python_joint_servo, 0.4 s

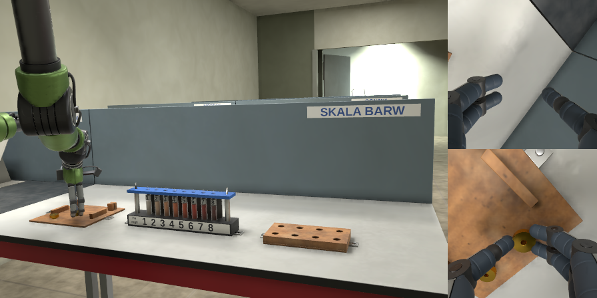R joints -61 13 68 13 -42 159, 322 243 36, 0 0 -100, -26 -97 0, 18, tips 0 -18 145, 12 17 146, -12 17 146. L joints 35 -15 110 -29 -29 -140, 436 506 167, 39 31 -87, 48 74 48, 46, tips 0 32 145, 12 -31 147, -12 -31 147. Torso joints 767. Base. Camera -157 -962 363, 67 73 -12, 73 -68 -4
right.servo_j([-1.059, 0.227, 1.184, 0.235, -0.741, 2.773])
right.gripper.move(0.018)
right.move_thumb(0.000, -0.018, 0.145)
right.move_index(0.012, 0.017, 0.146)
right.move_middle(-0.012, 0.017, 0.146)
left.servo_j([0.607, -0.260, 1.913, -0.512, -0.511, -2.443])
left.gripper.move(0.046)
left.move_thumb(0.000, 0.032, 0.145)
left.move_index(0.012, -0.031, 0.147)
left.move_middle(-0.012, -0.031, 0.147)
torso.move(0.767)
base.move(0.000, 0.000, 0.000)

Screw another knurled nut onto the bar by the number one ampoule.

right.servo_j([-0.990, 0.139, 1.568, 0.210, -1.036, 2.816])
right.gripper.move(0.003)
right.move_thumb(0.000, -0.008, 0.141)
right.move_index(0.012, 0.009, 0.144)
right.move_middle(-0.012, 0.008, 0.143)
left.servo_j([0.468, -0.349, 2.036, -0.703, -0.788, -2.206])
left.gripper.move(0.036)
left.move_thumb(0.000, 0.029, 0.145)
left.move_index(0.012, -0.029, 0.147)
left.move_middle(-0.012, -0.029, 0.147)
